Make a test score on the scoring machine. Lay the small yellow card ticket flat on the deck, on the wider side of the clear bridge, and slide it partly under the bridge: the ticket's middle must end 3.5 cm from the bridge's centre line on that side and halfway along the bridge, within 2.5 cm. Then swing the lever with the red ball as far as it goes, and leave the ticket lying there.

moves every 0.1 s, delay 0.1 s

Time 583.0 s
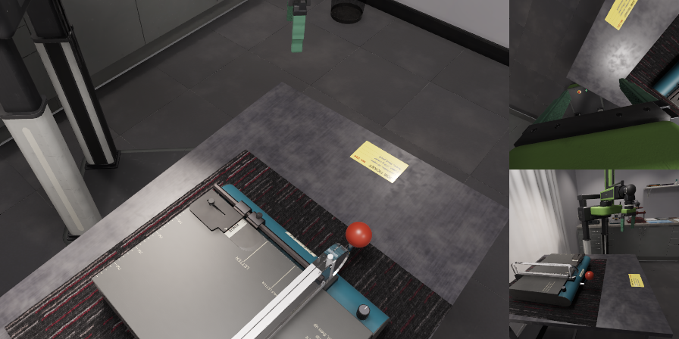C550 R524660482500600500503500400110e501593492

hold
R507500495499503499500
R517500488498507497495
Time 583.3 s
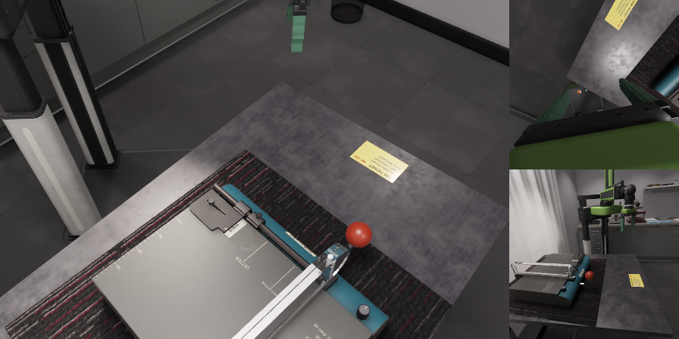C550 R524660482500600500503500400110e501593492

R530500478496512495500
R542499469495517493496
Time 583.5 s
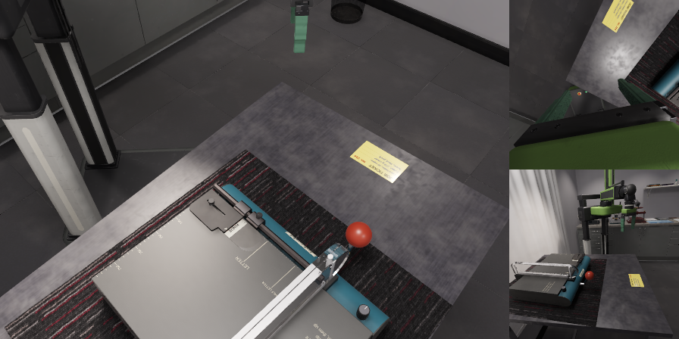C550 R527659480502600499499499400105e502593492

R550498463494520491500
R554497460494522490497
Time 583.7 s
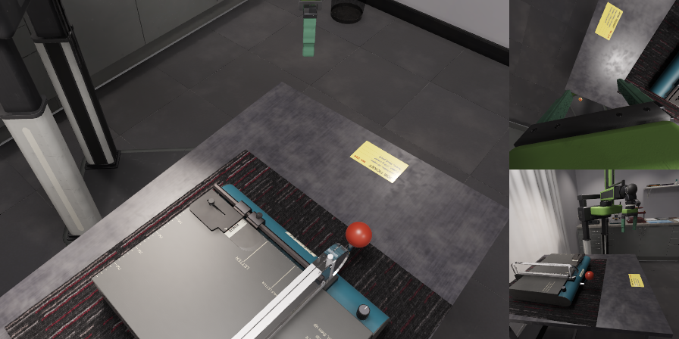C550 R533659475505600496489496401101e506593489

R555496459494522489500
R556495459494522488496
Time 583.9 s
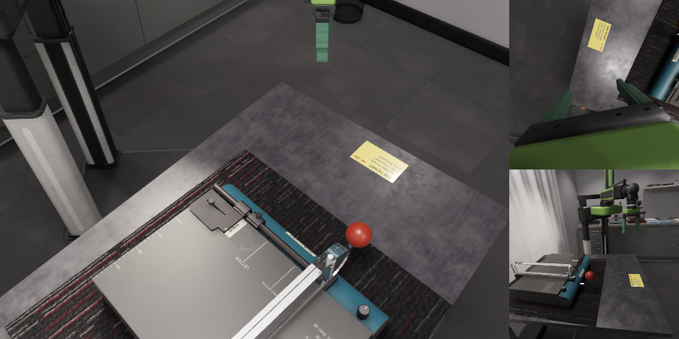C550 R542659468509599491476494403098e512593485

R556494458495522488500
R556493458495522487497
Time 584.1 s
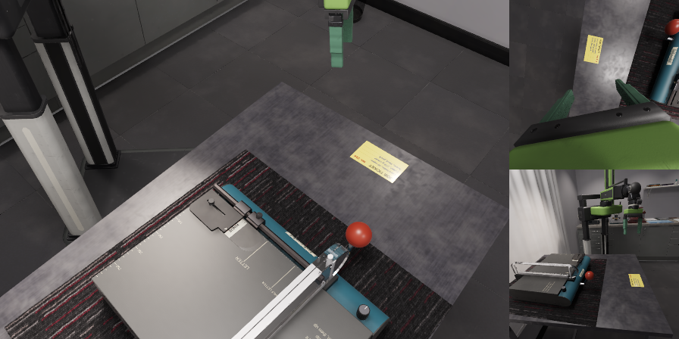C550 R551658461514598487464493407094e518593482

R556492458496522486500
R557491459496521486500
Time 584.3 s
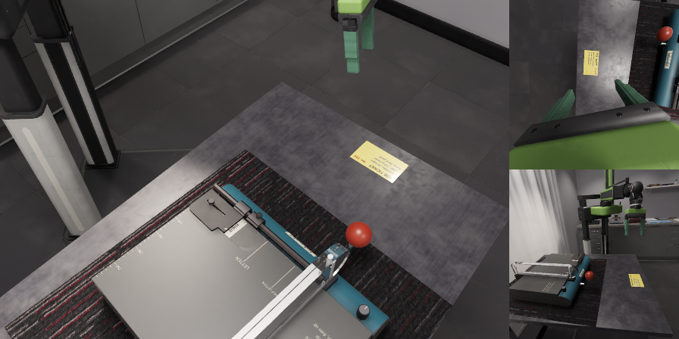C550 R560657454519597482452493413091e524593478

R552490462496519486500
R546491467497516488500
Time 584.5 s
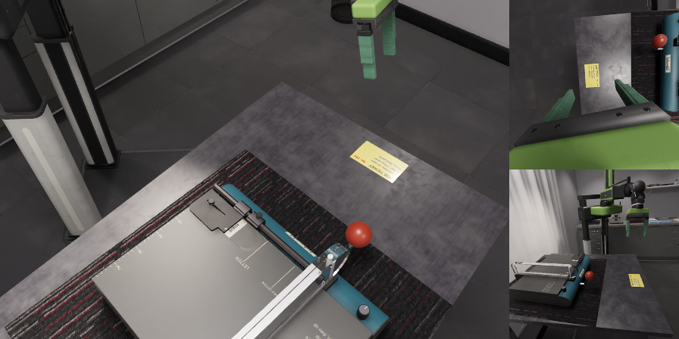C550 R569656447523595478441495419091e530593474

R532493476498512491500
R518495487499507494497
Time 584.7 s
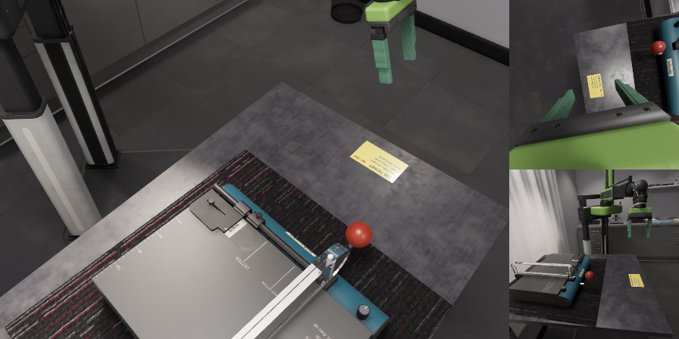C550 R577655442527593474434498425091e535593471

R507497495499503497497
hold
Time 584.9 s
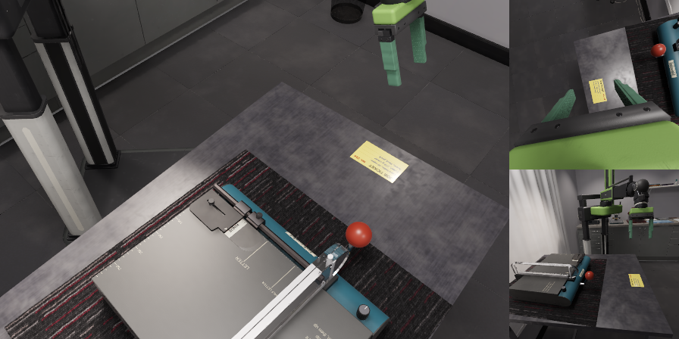C550 R579654440529592472431500427088e538593469

hold
hold
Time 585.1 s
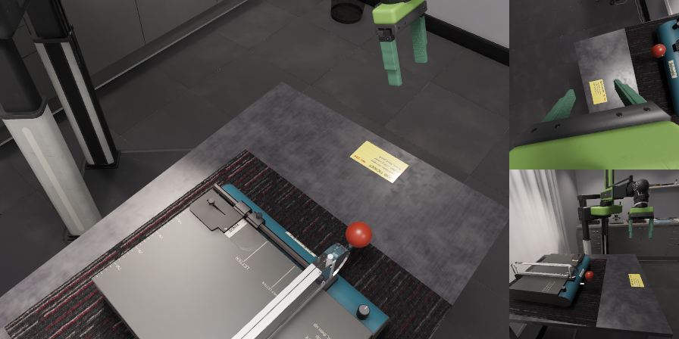C550 R579654440529591472431500428088e537593470

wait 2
R501500500
R501503500
R501507500e500507499
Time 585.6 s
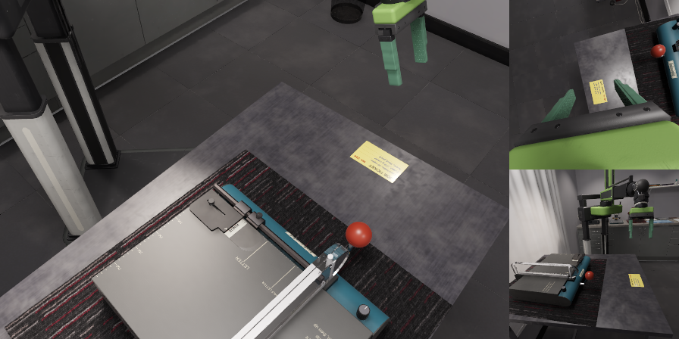C550 R580654440529591472431500428088e537593470

R500513500e499513499
R500518500e499518499
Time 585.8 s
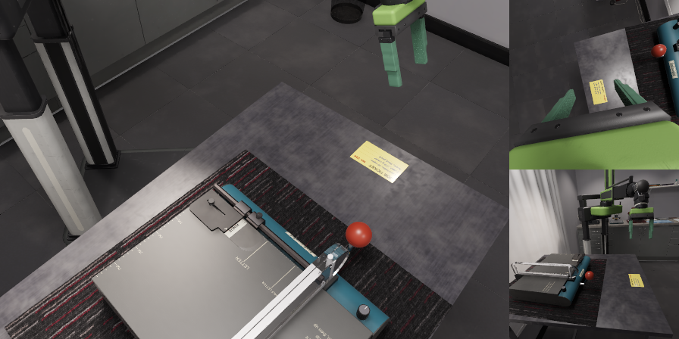C550 R580655440529591472431500428088e538593470

R500524500e500523499
R500529500e501527498
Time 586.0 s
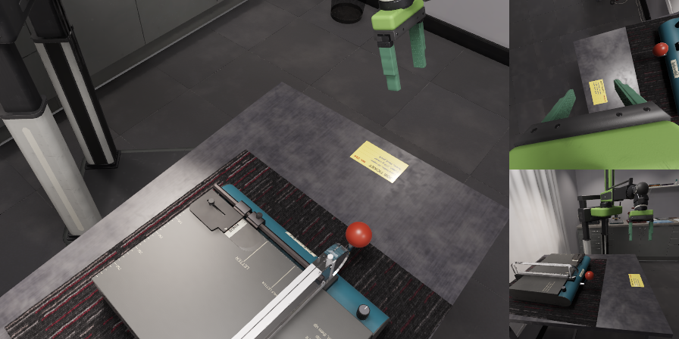C550 R580658440529591472431500428088e537596470

R500534500e502529497
R500536500e503530497
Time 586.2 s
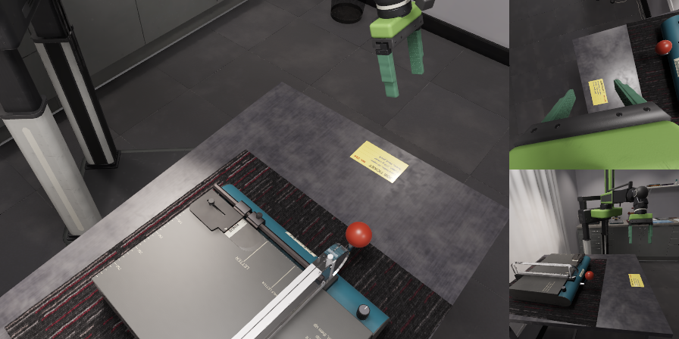C550 R580663440529591472431500428088e538600470

R500536500e502530497
R500536500e502530498
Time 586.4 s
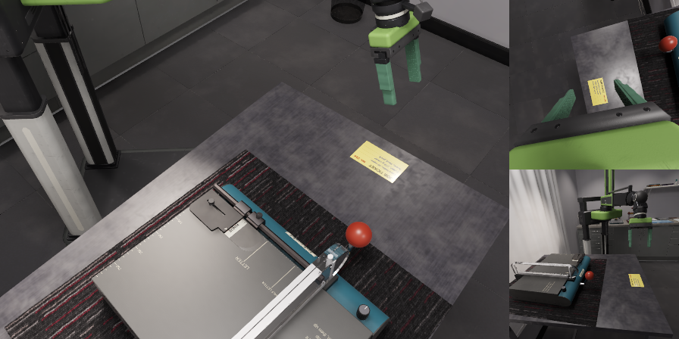C550 R580668440529592473431500428088e538605469

R500534500e500530499
R500534500e500530499
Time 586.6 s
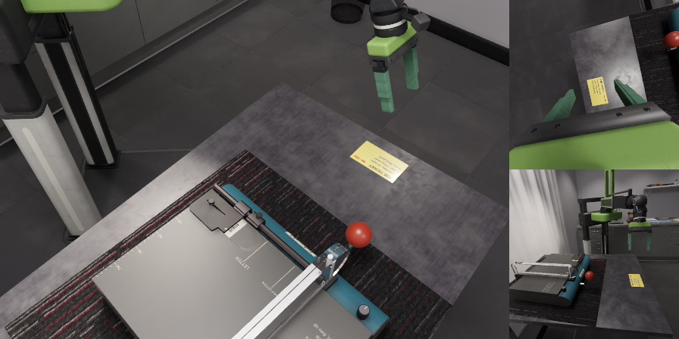C550 R580673440528592473431500428088e538610469

R500534500e500530500
R500534500e500530499
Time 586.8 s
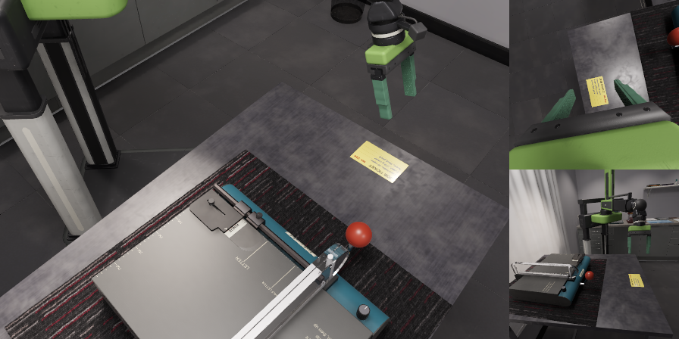C550 R580678440528592473431500428088e538615469

R500534500e500530499
R500535500e501530499
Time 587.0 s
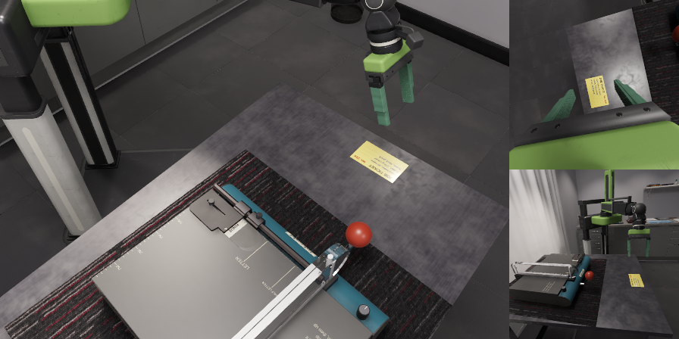C550 R580683440528592473431500428088e538620469

R500535500e501530499
R500535500e501530499
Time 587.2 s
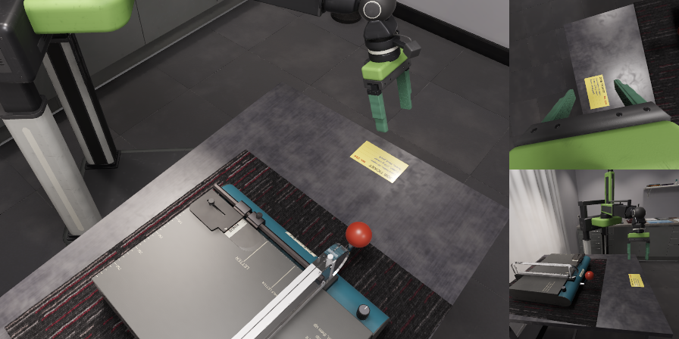C550 R580688440528592473431500428088e538625469

R500534500e500530499
R500534500e500530500
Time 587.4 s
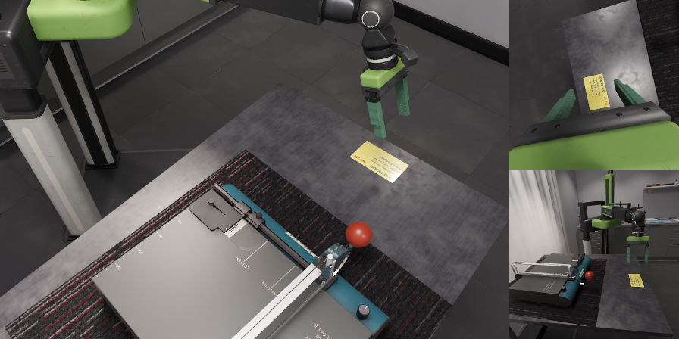C550 R580693440528592473431500428088e538630469

R500534500e500530499
R500534500e500530499
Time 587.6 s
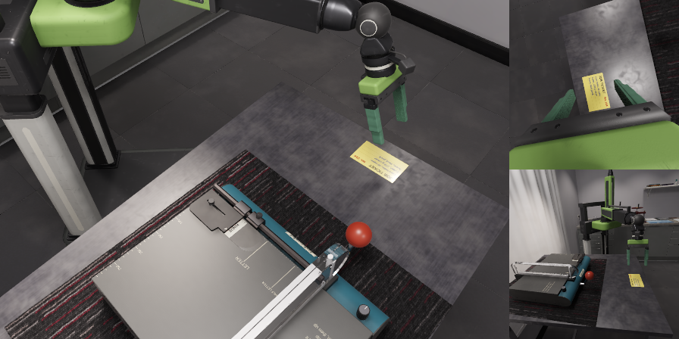C550 R579698440528592473431500428088e538635469

R500534500e500530499
R500534500e500530499
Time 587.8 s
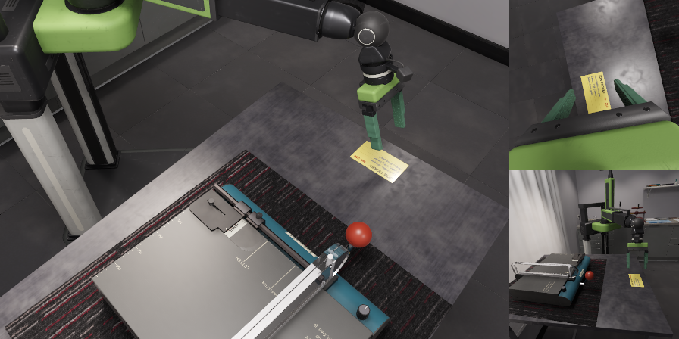C550 R579703440528592473431500428088e538640469

R500534500e501530499
R500534500e501530499
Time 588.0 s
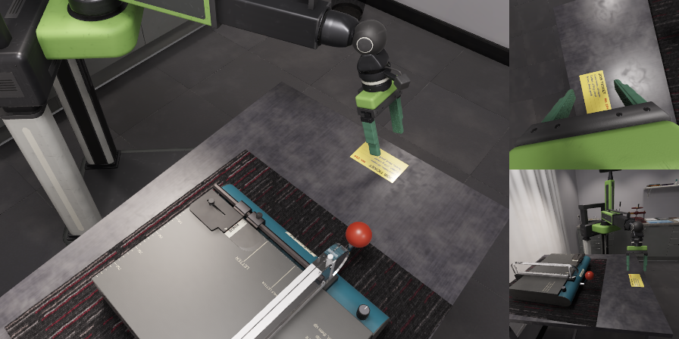C550 R579708440528592473431500428088e538645469

R500533500e500530500
R500529500e498530502
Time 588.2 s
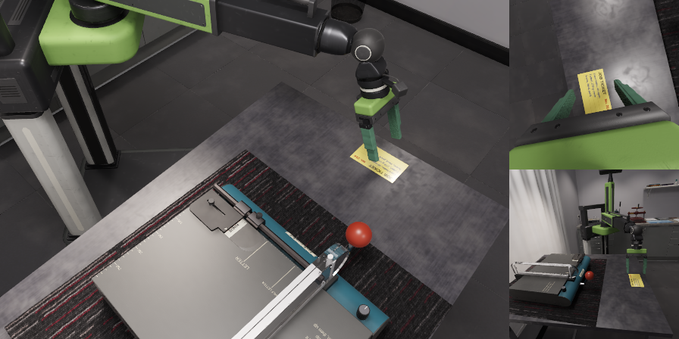C550 R579713440528592473431500428088e538650469

R501524500e497525502
R500517500e498518502
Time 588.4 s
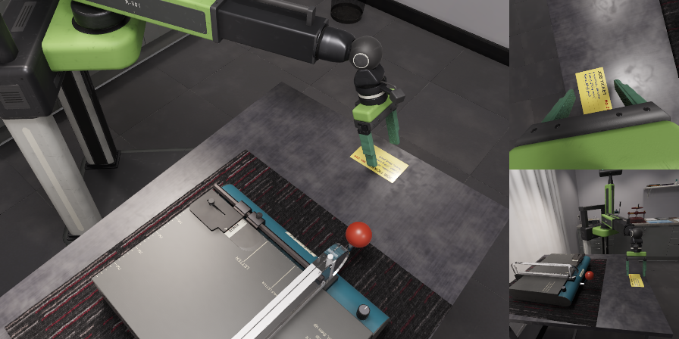C550 R579718440529592472431500428088e538655469

hold
R500503500
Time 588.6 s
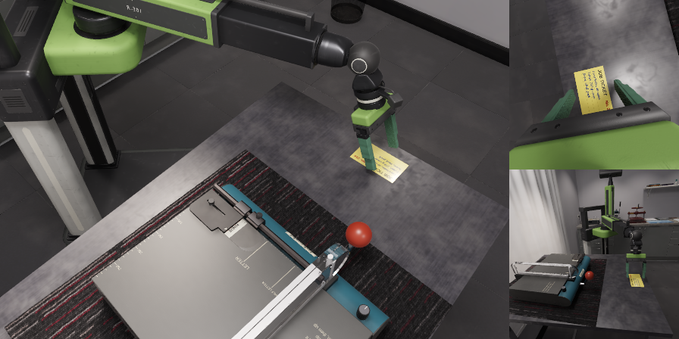C550 R580721440529591472431500428088e538659470

hold
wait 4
R502504501503500503500
